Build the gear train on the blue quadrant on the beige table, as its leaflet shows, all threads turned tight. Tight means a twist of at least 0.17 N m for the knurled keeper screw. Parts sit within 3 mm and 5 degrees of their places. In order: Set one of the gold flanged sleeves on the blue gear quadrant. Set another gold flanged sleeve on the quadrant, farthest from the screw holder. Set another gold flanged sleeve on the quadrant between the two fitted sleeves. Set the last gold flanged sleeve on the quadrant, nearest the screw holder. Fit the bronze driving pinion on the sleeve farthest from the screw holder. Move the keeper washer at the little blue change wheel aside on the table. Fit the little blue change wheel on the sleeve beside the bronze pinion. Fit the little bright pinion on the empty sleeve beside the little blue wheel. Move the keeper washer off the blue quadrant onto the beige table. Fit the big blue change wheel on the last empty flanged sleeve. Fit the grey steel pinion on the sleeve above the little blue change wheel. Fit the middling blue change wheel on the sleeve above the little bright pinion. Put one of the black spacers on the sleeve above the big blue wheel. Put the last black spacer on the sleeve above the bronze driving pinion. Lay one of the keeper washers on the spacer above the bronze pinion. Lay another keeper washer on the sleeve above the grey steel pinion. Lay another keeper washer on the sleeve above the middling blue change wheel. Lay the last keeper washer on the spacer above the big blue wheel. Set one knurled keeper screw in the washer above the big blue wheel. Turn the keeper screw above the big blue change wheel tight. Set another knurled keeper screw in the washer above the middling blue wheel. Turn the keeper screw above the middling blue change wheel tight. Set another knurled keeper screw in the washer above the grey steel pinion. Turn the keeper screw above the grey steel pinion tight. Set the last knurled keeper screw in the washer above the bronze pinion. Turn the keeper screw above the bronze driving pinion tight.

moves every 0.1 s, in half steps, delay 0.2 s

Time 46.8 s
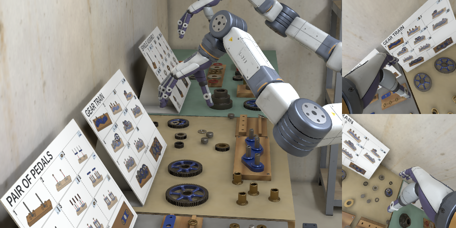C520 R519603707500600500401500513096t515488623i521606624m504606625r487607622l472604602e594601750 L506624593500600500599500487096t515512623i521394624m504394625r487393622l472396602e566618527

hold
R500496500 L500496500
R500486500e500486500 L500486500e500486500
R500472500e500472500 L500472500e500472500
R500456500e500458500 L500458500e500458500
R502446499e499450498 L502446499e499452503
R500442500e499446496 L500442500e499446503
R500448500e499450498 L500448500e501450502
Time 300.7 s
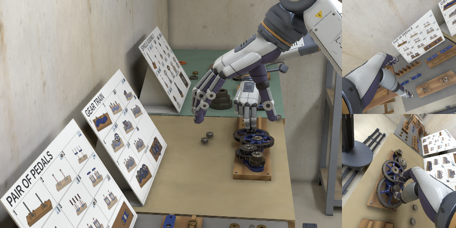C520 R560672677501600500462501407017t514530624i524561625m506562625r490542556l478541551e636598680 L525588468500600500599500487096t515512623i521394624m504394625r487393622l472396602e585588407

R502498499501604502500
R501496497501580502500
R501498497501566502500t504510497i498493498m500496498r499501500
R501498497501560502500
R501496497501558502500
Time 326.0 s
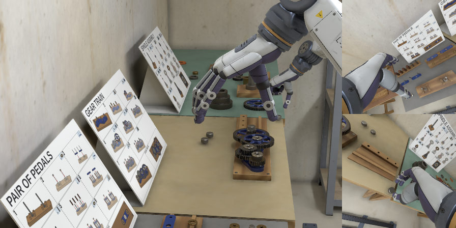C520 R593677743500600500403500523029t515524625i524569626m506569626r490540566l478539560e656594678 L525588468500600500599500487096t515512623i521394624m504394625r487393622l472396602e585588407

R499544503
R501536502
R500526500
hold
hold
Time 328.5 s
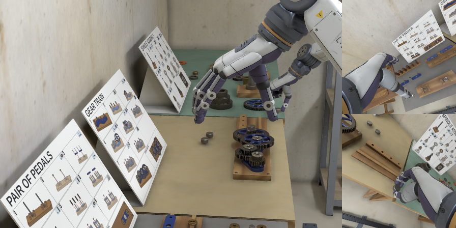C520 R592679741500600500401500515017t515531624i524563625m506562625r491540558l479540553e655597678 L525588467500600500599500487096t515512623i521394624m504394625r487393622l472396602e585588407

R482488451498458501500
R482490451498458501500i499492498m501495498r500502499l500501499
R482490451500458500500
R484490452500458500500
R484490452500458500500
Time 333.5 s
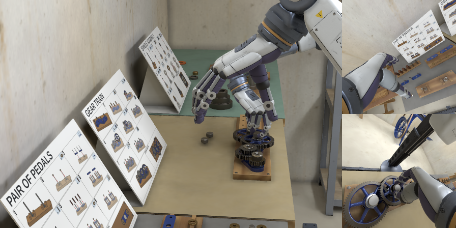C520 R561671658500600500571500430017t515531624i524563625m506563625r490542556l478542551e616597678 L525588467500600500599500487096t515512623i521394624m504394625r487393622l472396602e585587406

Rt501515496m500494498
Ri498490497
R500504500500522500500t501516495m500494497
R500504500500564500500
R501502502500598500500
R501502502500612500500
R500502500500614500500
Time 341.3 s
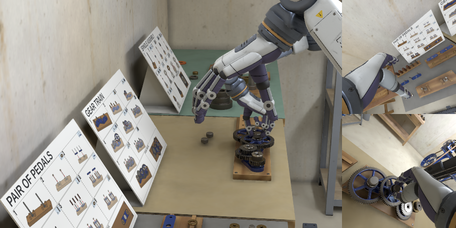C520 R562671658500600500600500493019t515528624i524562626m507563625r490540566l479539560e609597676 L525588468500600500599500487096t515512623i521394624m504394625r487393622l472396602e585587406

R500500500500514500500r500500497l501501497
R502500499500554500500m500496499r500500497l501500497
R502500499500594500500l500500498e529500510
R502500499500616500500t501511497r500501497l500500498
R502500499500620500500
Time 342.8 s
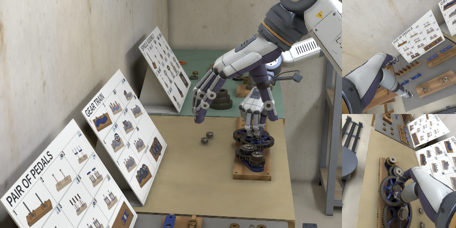C520 R562671658501600501434501425017t514530624i524562625m506563625r490542556l478541551e650596679 L525588468500600500599500487096t515512623i521394624m504394625r487393622l472396602e585588407

R499496498501572502500
R500496500498570501500
R499498498498568501500e516502496
R500498500500568500500t503509498r500501500l500501499
R500498500500568500500t504510497
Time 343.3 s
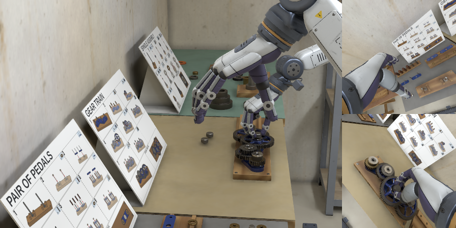C520 R562671658500600500402500480017t514530624i524562625m506563625r490542556l478541551e660594676 L525588468500600500599500487096t515512623i521394624m504394625r487393622l472396602e585588407

R500498500500576500500t504511497i499494498m500495498
R499498498500586500500
R497498499502594499500i498493498
R498498501502604499500
R498498501502616499500
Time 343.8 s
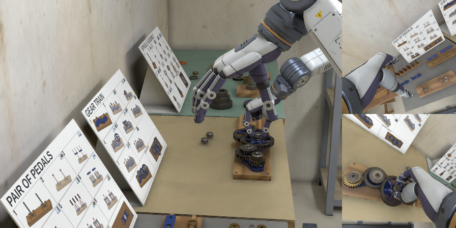C520 R562671657500600499410500543017t515531624i524562625m506563625r490543556l478542551e659596677 L525588468500600500599500487096t515512623i521394624m504394625r487393622l472396602e584588407

R498500501502620499500e364504514
R498500501502622499500e357498505
R498500501501624497500
R500500500501612497500e386492487
R500500500501572497500
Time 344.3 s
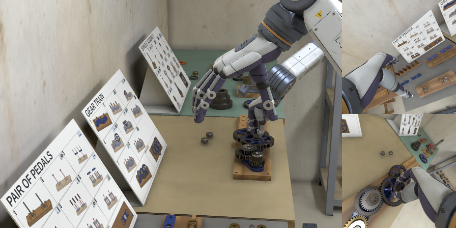C520 R562671657499600499484500599017t515530624i523562625m506563625r490543556l478542551e632597680 L525588468500600500599500487096t515512623i521394624m504394625r487393622l472396602e584588407

R500498500501532497500
hold
hold
Rt501508498i499495498m500496498
R500500500499498498500t500504499i500497499m500498499
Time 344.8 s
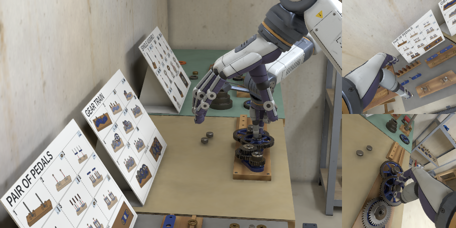C520 R561671658499600500526500597017t516530624i523562625m506563625r490543556l478542551e617596679 L525588468500600500599500487096t515512623i521394624m504394625r487393622l472396602e585588406

R500500500500488500500t500499500i500501500m500501500
R501500502500452500500t500498500i500502500m500502500
R502500499500414500500t500496500i500504500m500504500
R502500499500390500500t500496500i500504500m500504500
R504498499500382500500t500498500i500504500m500503500
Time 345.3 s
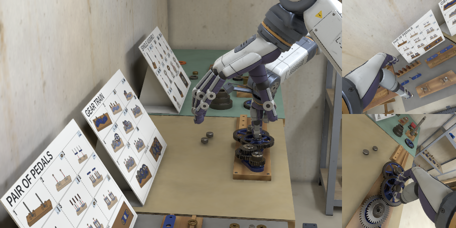C520 R561671658500600500507500600021t516528624i523564625m506565625r490543556l478542551e620596679 L525588467500600500599500487096t515512623i521394624m504394625r487393622l472396602e585587406

R502498499500380500500t500499500r500500503l500499501e644508491
R502498499500380500500r500499504l500499504
R502498499498388501500r500498507l501498507
R502498499498398501500r500499504
R503500501498408501500r500500503l500500502
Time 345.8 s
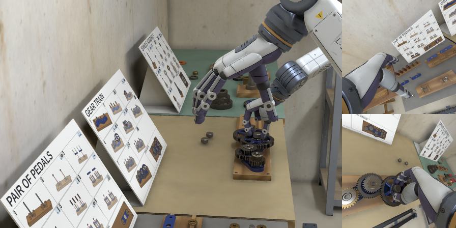C520 R562671657501600500421501561028t515525624i523569625m506569625r490542559l478541553e649598679 L525588467500600500599500487096t515512623i521394624m504394625r487393622l472396602e584588407

R501500502499420503500r500500502l500500502
R499500503499430503500e514492497
R498500501499432503500r500500502
R498500501500432500500r500499501l501499501
R500500500500432500500r500499501
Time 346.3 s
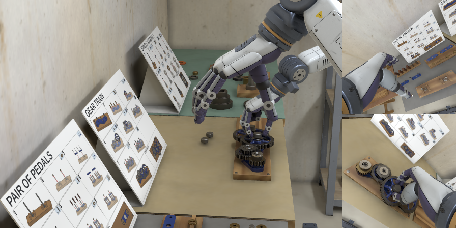C520 R562671657501600500400501494028t515525624i523569625m506569625r490541564l478540559e662595676 L525588467500600500599500487096t515512623i521394624m504394625r487393622l472396602e584588407

R500500500500432500500
R500500500498426501500
R499500498498412501500
R499500498498400501500
R499500498500388500500
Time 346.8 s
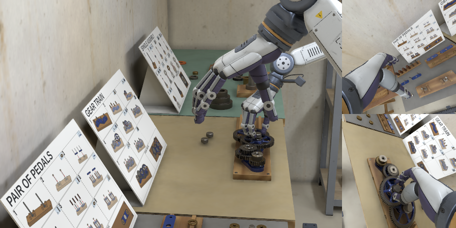C520 R562671658500600500420501439028t515525624i523569625m506569625r490540566l479539559e657595677 L525588467500600500599500487096t515512623i521394624m504394625r487393622l472396602e584588407

R500502500500382500500
R500502500500380500500
R500502500500378500500e391504500
R500502500500378500500
R498500501502378499500
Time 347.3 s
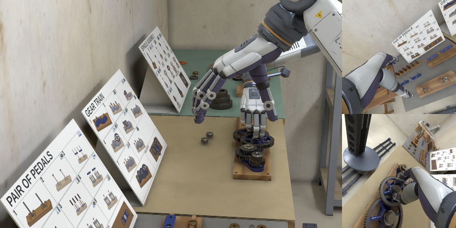C520 R562671657500600500503500400028t515525624i523569625m506569625r490540566l479539559e636597680 L525588468500600500599500487096t515512623i521394624m504394625r487393622l472396602e584588407

R500502500502378499500e412498486
R501502502502380499500
R501500502502378499500
R501500502502388499500
R500500500502424499500
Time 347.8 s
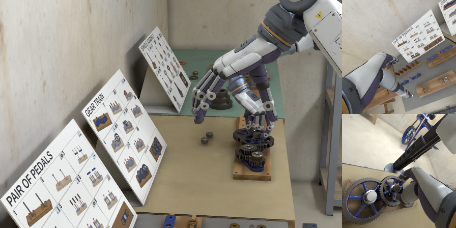C520 R562671657500600499587500451028t515525624i523569625m506569625r490540566l479539559e614597678 L525588467500600500599500487096t515512623i521394624m504394625r487393622l472396602e584588407

R500500500502466499500
hold
hold
Rt500504500i500495500m500495500
R500500500500500500500
Rt500504500i500495500m500495500
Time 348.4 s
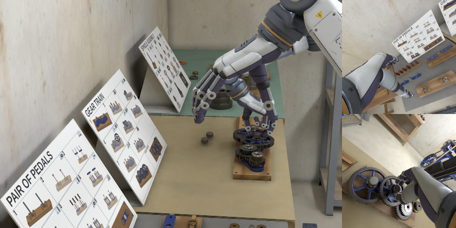C520 R562671658500600500600500492028t515525624i523569625m506569625r490540566l479539559e609597676 L525588468500600500599500487096t515512623i521394624m504394625r487393622l472396602e584588407

Rt500499500i500495500m500495500
Rt500501500i500499500m500499500
Rt500506499i500498499m500499499r500500499l500500499
Rt501511497i499497498m500498498r500500497l500500497
Rt501512497i499496499m500496498l501500497
R500500500500524500500t501512497i499495499m500495498r500500497e505494502
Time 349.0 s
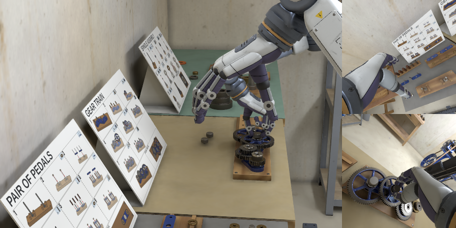C520 R562671658500600500600500493020t515528625i524562625m506563625r490540566l479539559e609597676 L525588468500600500599500487096t515512623i521394624m504394625r487393622l472396602e584588407

R502500499500568500500r500500497l501501498
R502500499500604500500l500500498
R502500499500620500500r500500497l500500498
R502500499500620500500t501511497l500500498
R502500499500622500500r500501497l500501498
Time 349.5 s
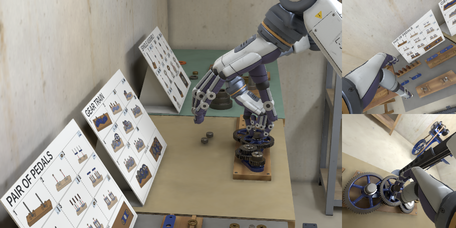C520 R562671658500600500590500456017t515529624i523562625m506562624r490540561l479540555e612597677 L525588467500600500599500487096t515512623i521394624m504394625r487393622l472396602e584588407

R502500499501622502500
R502500499501622502500
R502500499499622503500t502511497m500496499r499501499l500501499
R502498499499620503500
R502498499501618502500e607494490 Le499500498
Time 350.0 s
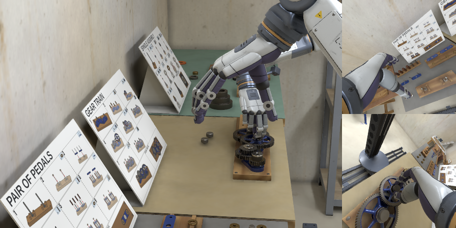C520 R562671658500600501510501400017t514529624i523562625m506562624r491541557l479540553e631598680 L525588468500600500599500487096t515512623i521394624m504394625r487393622l472396602e584588407

R501498497500608500500t503511497r500501499l500501499
R501498497501602502500
R501498497501586502500
R501498497501576502500
R501498497501568502500
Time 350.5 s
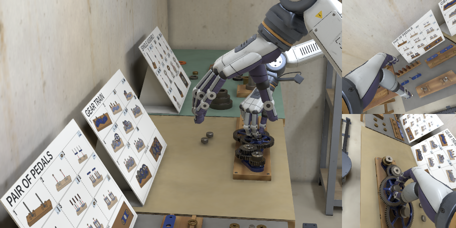C520 R562671658501600500424501434017t515530624i523562625m507562625r490542556l478542551e654596678 L525588468500600500599500487096t515512623i521394624m504394625r487393622l472396602e585588407

R501498497501566502500e523496493
R501498497500566500500e518510496 Le496502501
R501498497502566499500
R501498497502568499500
R501500497503576501500
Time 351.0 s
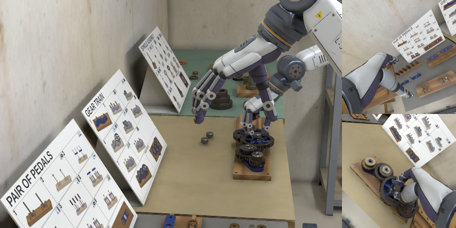C520 R562671658500600499401500489017t515530624i524563625m507563625r490542556l478542551e661594676 L525588468500600500599500487096t515512623i521394624m504394625r487393622l472396602e584589407

R499498498503586501500
R499498498503596501500
R497500499502606499500
R497500499502616499500
R497500499502620499500
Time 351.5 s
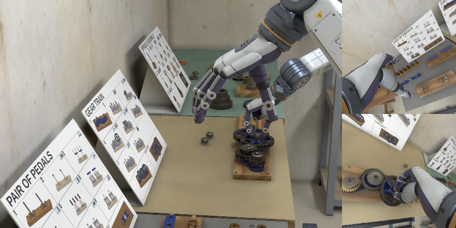C520 R562671658500600499415501553017t515530624i524563626m507563625r490542556l478542551e655597678 L525588468500600500599500487096t515512623i521394624m504394625r487393622l472396602e584588407

R497500499502622499500e358500502
R499500498501620497500
R500500500503604497500t503510498i499494498m499495498e393492489
R500500500503562497500
hold
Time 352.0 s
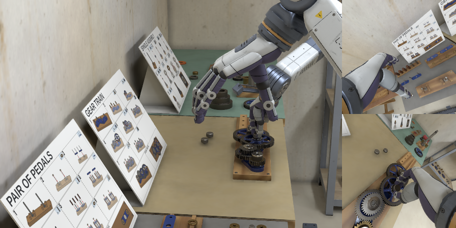C520 R562671657499600499499501600017t515530624i524563625m507563625r490542556l478542551e625597680 L525588467500600500599500487096t515512623i521394624m504394625r487393622l472396602e584588407

R500500500500502500500
hold
Rt502509498i499495499m500496499
Rt501504499i500498499m500499499
R500500500500494500500t500499500i500501500m500501500
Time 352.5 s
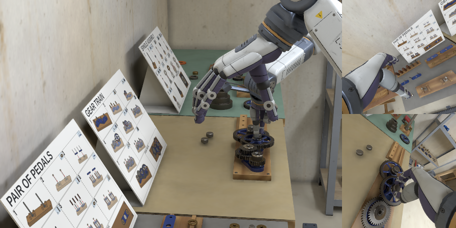C520 R562671657500600500526500597017t516530624i524563625m506562625r490542556l478542551e618596679 L525588468500600500599500487096t515512623i521394624m504394625r487393622l472396602e584589407

R500500500500462500500t500497500i500503500m500503500
R500500500500420500500t500495500i500504500m500505500
R500500500500392500500
R502498499500382500500t500498500i500503500r500498502l500499501
R502498499500380500500r500498506l501498505
R502496499501380502500t499500500m501501500l500499503
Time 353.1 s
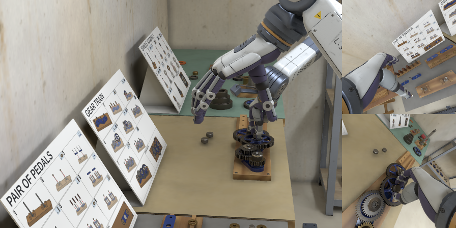C520 R561672657501600500482500598027t516525624i524567625m506567625r490542556l478542551e629597680 L525588468500600500599500487096t515512623i521394624m504394625r487393622l472396602e584589407

R500498500499388503500l501498503
R500498500499396503500r500500502l501498503e590496479
R501498502498406501500r500500502
R501498502499416503500r500500502
R498500501499428503500r500500502l500500502
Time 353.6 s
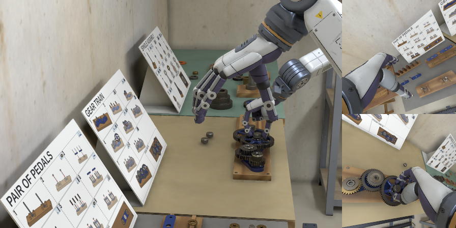C520 R562671657501600500409501542029t515525624i524569625m507569625r490540562l479539556e657597677 L525588467500600500599500487096t515512623i521394624m504394625r487393622l472396602e584589407

R498500501499432503500r500500502e501492497
R498500501500432500500
R499498503500432500500r500500501l500501501
R500500500500430500500
R500500500498428501500
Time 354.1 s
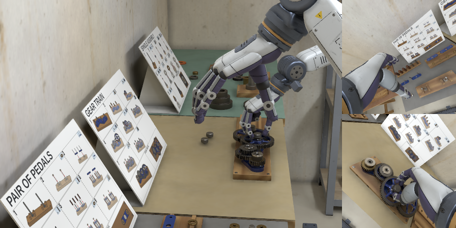C520 R562671657500600500402500480029t515525624i524569625m507569625r490540566l479538559e661594676 L525588467500600500599500487096t515512623i521394624m504394625r487393622l472396602e584588407

R499500498498414501500
R499500498500402500500
R499500498500390500500
R500502500500384500500
R498502501498380501500
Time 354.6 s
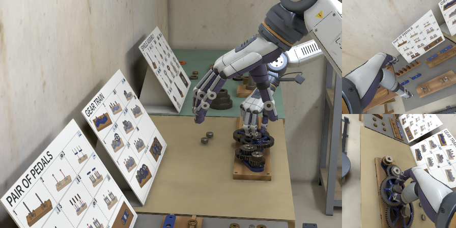C520 R562671658500600500436500424029t515525624i524569625m507569625r490540566l479539560e651596679 L525588468500600500599500487096t515512623i521394624m504394625r487393622l472396602e584588407

R500502500500380500500e392506502
R500502500500376500500
R500502500502376499500e400496490
R500502500502378499500
R499500503504380499500
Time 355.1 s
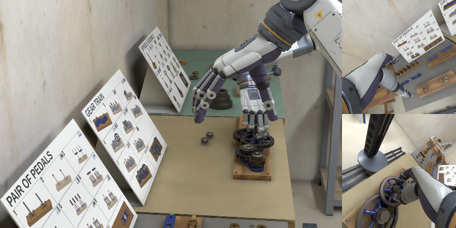C520 R562671657499600499530500404029t515525624i524569625m507569625r490540566l479539560e627597680 L525588468500600500599500487096t515512623i521394624m504394625r487393622l472396602e584588407

R501500502502378499500
R500500500502380499500e450494487
R500502500502416499500
R500500500502460499500
hold
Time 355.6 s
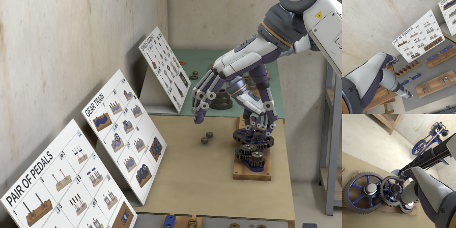C520 R562671657500600499597500475029t515525624i524569625m507569625r490540566l479539560e610597677 L525588468500600500599500487096t515512623i521394624m504394625r487393622l472396602e584588407

hold
hold
Rt500505500i500495500m500496500
hold
Rt500505500i500495500m500496500
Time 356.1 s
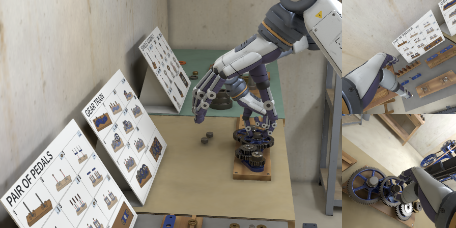C520 R562671658500600499600500493029t515525624i524569625m507569625r490540566l479539560e608596676 L525588468500600500599500487096t515512623i521394624m504394625r487393622l472396602e584588407

Rt500499500i500495500m500496500
Rt500499500i500495500m500496500
Rt500502499i500499499m499500500
Rt501508498i499499499m500500499r500500499l500500499
Rt501511498i499497499m500498499r500500497l501500497
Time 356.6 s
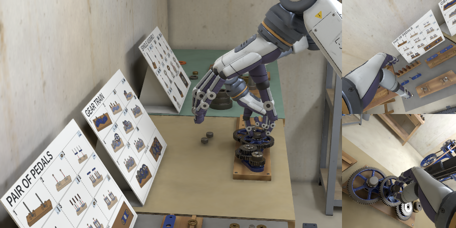C520 R562671657500600500600500492020t515527625i524562626m507562625r490540566l479539560e608596676 L525588468500600500599500487096t515512623i521394624m504394625r487393622l472396602e584588407

R500500500500516500500
R500500500500558500500r500500497l501500497
R502502499500598500500t500508498r500500497
R502502499500618500500t501508498i499495499r500500497l500500498
R503500501500620500500t502509497i499495498m500497498r500500497l500500498
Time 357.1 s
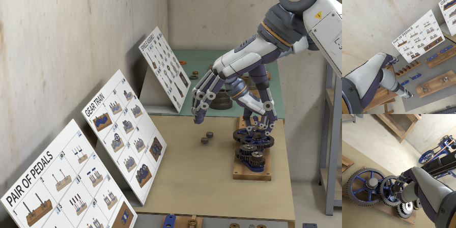C520 R562671657500600500598500478018t515529624i524562626m506562625r490540563l479539557e609597677 L525588467500600500599500487096t515512623i521394624m504394625r487393622l472396602e584588407

R502500499500620500500t503511497m500496498r500500497l500501498e579494517
R502500499500622500500i499495498l500501498
R502498499501622502500r500501498l500501498
R502498499499620503500
R504498499499622503500l500501499
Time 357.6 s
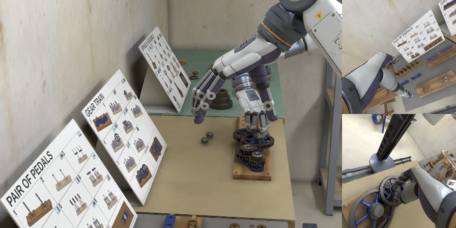C520 R562672658501600501533500406017t514529624i524562625m507562624r490540559l479540553e625597680 L525588468500600500599500487096t515512623i521394624m504394625r487393622l472396602e584589407

R502498499498620501500m499496499r499501499l500501499
R504498499500612500500
R502498499501604502500e582494484
R501498497501590502500t504510497r500502499 Le506494498
R501498497501578502500e546494491
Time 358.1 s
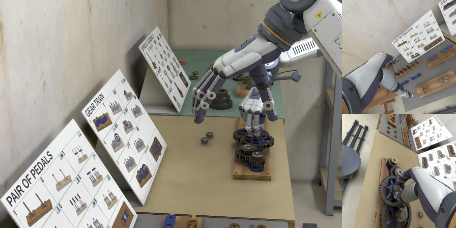C520 R562671658501600500439501421017t514530624i524562625m506562625r490541557l478541551e650596679 L525588468500600500599500487096t515512623i521394624m504394625r487393622l472396602e584589407

R501498497501570502500
R501498497501566502500
R501498497500566500500e518504496
R500498496502566499500
R500496496503568501500
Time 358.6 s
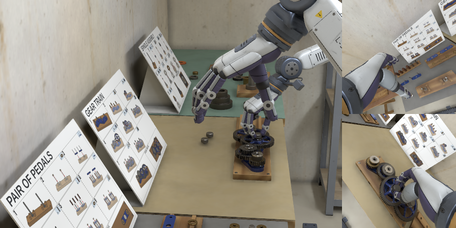C520 R562671658500600500403500476017t515530624i524563625m506562625r490543556l478542551e660594676 L525588468500600500599500487096t515512623i521394624m504394625r487393622l472396602e585588407

R500498496503574501500
R501498497500584500500
R499498498500592500500
R499498498503604501500
R499498498503614501500
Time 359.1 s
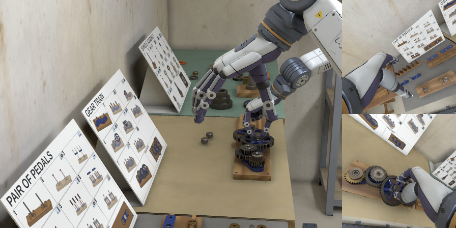C520 R562671658501600499407501536017t515531624i524563625m506563625r490543556l478542551e659596677 L525588468500600500599500487096t515512623i521394624m504394625r487393622l472396602e584588407

R497500499502620499500e358502515
R497500499501620497500
R497500499503620497500e359492495
R499500498504612499500
R499498498504570499500e428490491
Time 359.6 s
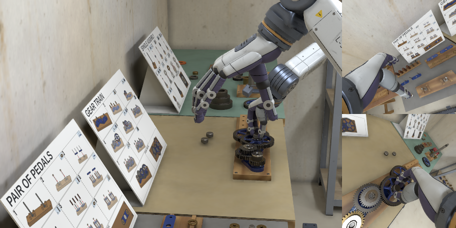C520 R562672658500600499474501597017t515530624i524563625m506562625r490543556l478542551e633597680 L525588468500600500599500487096t515512623i521394624m504394625r487393622l472396602e585588407

R500498500502530499500
R500498500
Rt502507499m500496498
Rt502505500i499495499m500497499
Rt501503499i500498499m500499499
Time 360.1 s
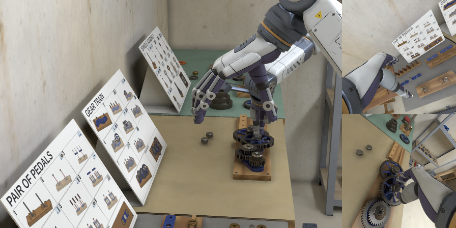C520 R562672657500600500526500597017t515530624i524563625m506562625r490543556l478542551e618596679 L525588468500600500599500487096t515512623i521394624m504394625r487393622l472396602e585588407

R500500500499496498500t500500499i500501500m500501500
R500500500500470500500t500498499i500502500m500502500
R500500500500428500500t500496500i500504500m500504500
R500498500500396500500t500497500
R502498499500384500500t500499500
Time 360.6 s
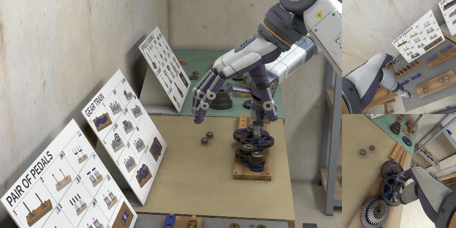C520 R562672657500600500514500599021t515528623i524565625m506564625r490543556l478542551e619596679 L525588467500600500599500487096t515512623i521394624m504394625r487393622l472396602e585588407

R502498499500378500500i500502500m500502500r500498503l500500503
R502498499500376500500t500499501r500497504l500499503
R502498499501384502500m501502501r500499505l501498506
R502498499499396503500r500499503
R503500501498406501500r500500502l500500503
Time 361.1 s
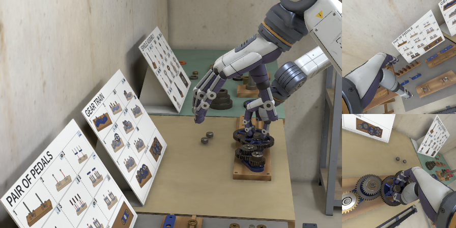C520 R562671657501600500425501566027t515526624i524569625m506568625r490541559l478541554e647597679 L525588468500600500599500487096t515512623i521394624m504394625r487393622l472396602e585588407

R499500503498416501500r500500502l500500502e539492490
R499500503498426501500r500500502
R498498501499432503500r500500502
R500500500501432502500r500500502l501500501
R501500502500432500500r500500502
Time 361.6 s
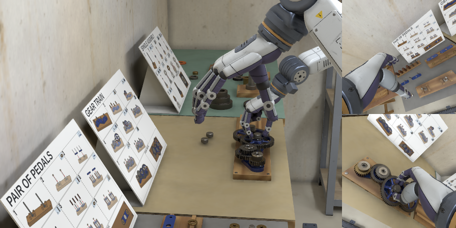C520 R562671657501600500400501499029t515525625i524569625m507569626r490540564l478540559e661595676 L525588468500600500599500487096t515512623i521394624m504394625r487393622l472396602e585588407

R500500500500430500500
R500500500498428501500
R499500498498416501500
R499502498498406501500
R497500499500394500500
